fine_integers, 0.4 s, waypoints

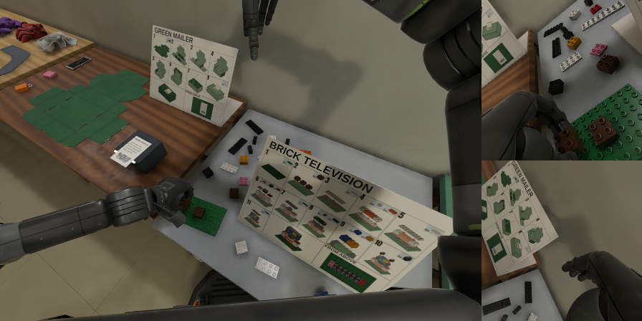R 559 -62 436, 0 0 -100, 100 0 0, 96, tips 15 -12 123, 21 106 124, 4 106 125, -13 107 122, -28 104 102. L 350 157 58, 1 0 -100, -90 43 -1, 26, tips 15 -26 124, 24 -67 125, 7 -67 125, -11 -43 56, -22 -41 51. Base. Camera 86 -4 634, 58 -4 -81, -7 -100 0
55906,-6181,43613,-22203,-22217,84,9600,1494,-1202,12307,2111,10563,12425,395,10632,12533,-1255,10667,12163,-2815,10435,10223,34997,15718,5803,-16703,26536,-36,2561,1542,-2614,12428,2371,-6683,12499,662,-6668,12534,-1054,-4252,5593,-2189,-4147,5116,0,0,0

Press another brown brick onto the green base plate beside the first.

55895,-6173,43615,-22206,-22218,84,9600,1492,-1200,12307,2112,10562,12425,393,10631,12533,-1256,10666,12164,-2816,10434,10224,35058,15704,3514,-16579,26598,-39,1057,1837,-5679,11240,2166,-5111,12004,537,-5086,11842,-1077,-4280,5552,-2110,-4057,5200,-4,12,-2
